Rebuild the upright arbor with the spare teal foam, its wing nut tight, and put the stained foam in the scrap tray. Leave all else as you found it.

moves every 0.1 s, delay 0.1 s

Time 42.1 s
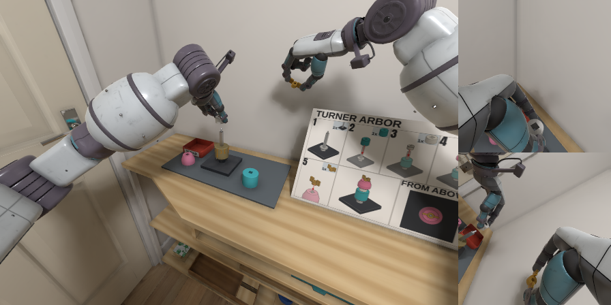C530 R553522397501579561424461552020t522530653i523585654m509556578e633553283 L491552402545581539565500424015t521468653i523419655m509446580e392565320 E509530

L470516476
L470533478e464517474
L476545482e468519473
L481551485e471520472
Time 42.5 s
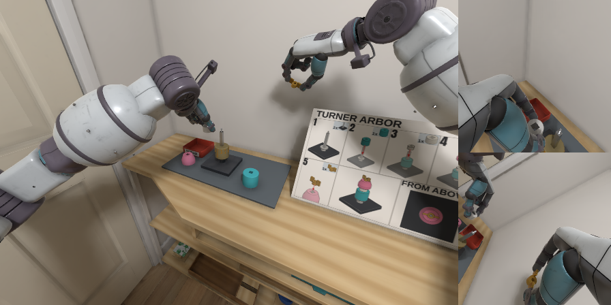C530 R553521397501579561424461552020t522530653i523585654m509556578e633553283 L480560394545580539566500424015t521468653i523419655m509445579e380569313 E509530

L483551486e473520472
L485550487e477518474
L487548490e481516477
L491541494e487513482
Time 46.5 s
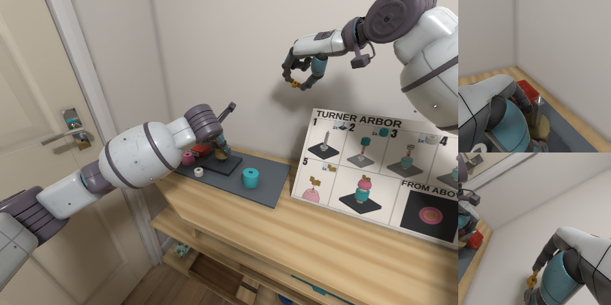C530 R553521397501579561424461552020t521530653i523585654m509556578e633553283 L493585404545581539565500424033t522479653i522406655m509446592e389581314 E509530

L500498500i501511498m500500496
L500487500t500485498i501513498m500500496
L500475500m500500496
L500466500t501485498m500500496e504482508
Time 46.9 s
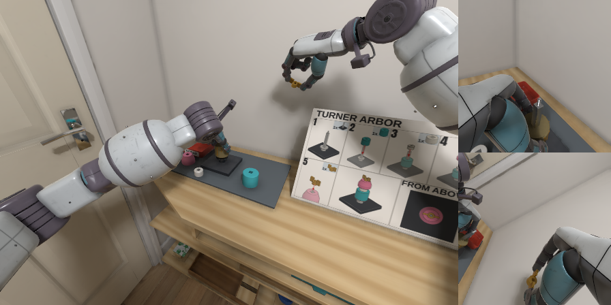C530 R553521397501579561424461552020t521530653i523585654m509556578e633553283 L493581404545581539565500424031t521478653i522407654m509446586e389580314 E509530

L500462500m500500496e504479509
L499461500e506480509
L499462500m500500496e507482509
L500462500e507481509
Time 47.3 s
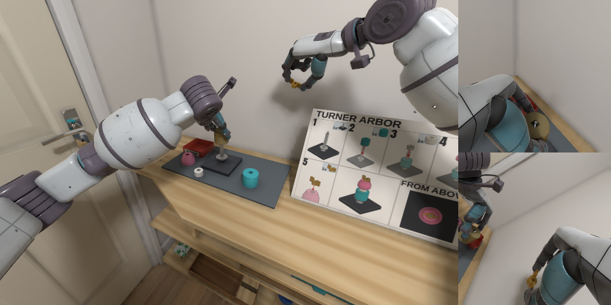C530 R553522397501579561424461552020t521530653i523585654m509556578e633554283 L493566404545581539565500424031t521478653i522407654m509445582e391573318 E509530

L500462500e507480509
L499462501i502514498m500499499e507480508
L496466504e506481507
L489477511e499487502
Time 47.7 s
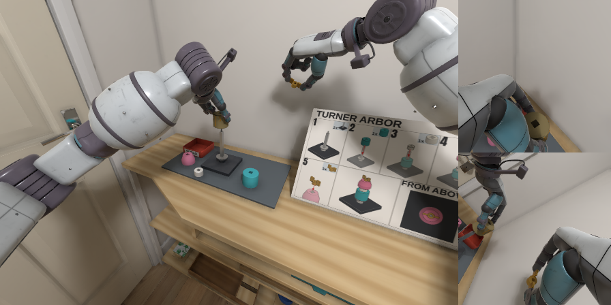C530 R553521397501579561424461552020t521530653i523585654m509556578e633553283 L493550404545581539565500424031t521478653i522407654m509445579e394565321 E509530

L481492519e493494498
L472507528e487502493
L467519532e484508490
L467527533e484512489
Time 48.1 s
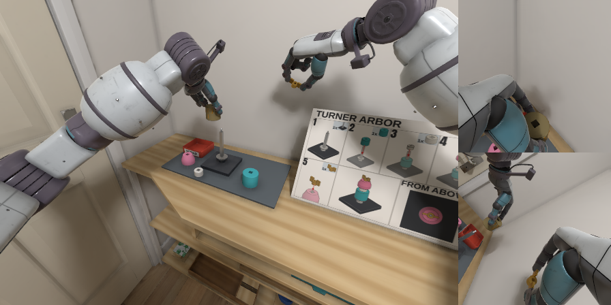C530 R553521397501579561424461552020t521530653i523585654m509556578e633554283 L484548413544581538565500424032t521478653i522407654m509445579e391562321 E509530

Rt502514497 L469533531e485514489
L471537529e486515489
L471538528e487514489
L476542523e490517489
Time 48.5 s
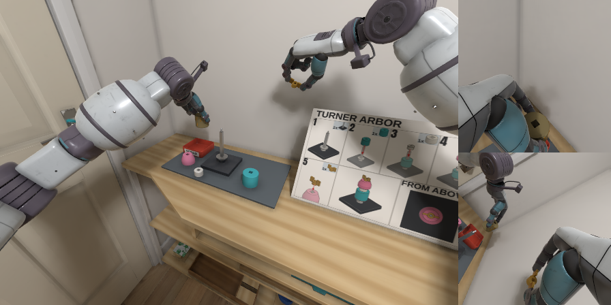C530 R553521397501579561424461552020t522530653i523585654m509556578e633553283 L471562426544581538565500424032t521478653i522407654m509445579e385567316 E509530

L483546516e492519489
L492545508e494519490
L497537503e496515493
L500521500
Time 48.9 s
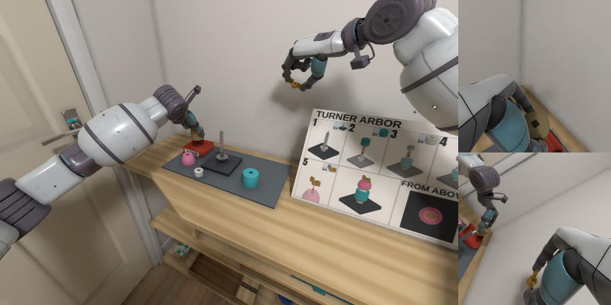C530 R553522397501579561424461552020t522530653i523585654m509556578e633553283 L465580432545581538565500424032t521478653i522407654m509445579e382574312 E509530

hold
hold
L500500500
L500502500
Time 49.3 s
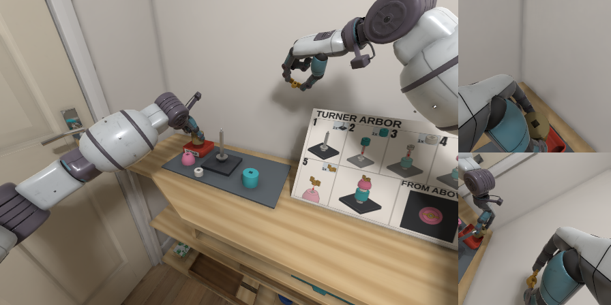C530 R553521397501579561424461552020t522530653i523585654m509556578e633553283 L465583432545581539565500424032t521478653i522407654m509445579e381576311 E509530

L501511500
L501520500
L501524501
L501522501t501489499i501510499
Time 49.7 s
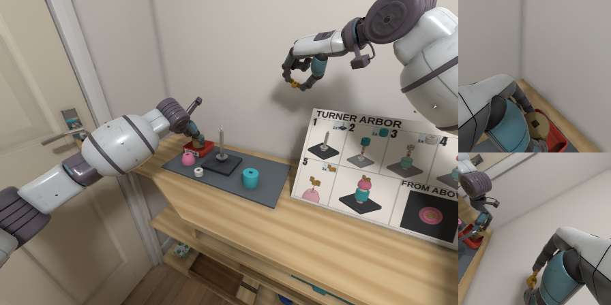C530 R553522397501579561424461552020t522530653i523585654m509556578e633553283 L465589432545581539565500424032t521478653i522407654m509445579e381578310 E509530

L501514500t500496500i500504500
L500507499t500501500i500500499
Li500500499
L500501500t500501500i500499500
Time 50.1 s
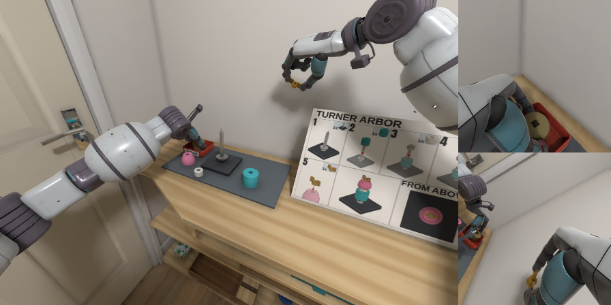C530 R553521397501579561424461552020t522530653i523585654m509556578e633553283 L465594433545581539565500424034t521479653i521406654m509445579e381581309 E509530

Lt500501500
Lt500503500i500497501
Lt500507500i500494500m500501504
L496490495t500508500i500492500m500500507e494493499
L489478489m500500507e487488496
